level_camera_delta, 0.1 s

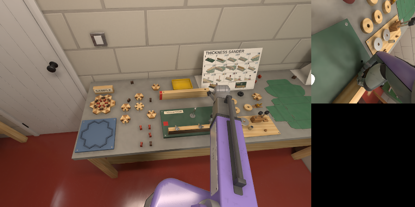R 350 780 436, -44 78 -44, 86 50 3, 3, tips 15 33 122, 15 65 123, 6 36 87, -8 30 77, -18 32 70. Base. Camera 829, 0 80 60, 100 0 0

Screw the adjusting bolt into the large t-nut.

R499502499501500481497t501511496i502488497m501499496r500499496l502499496 B500500500
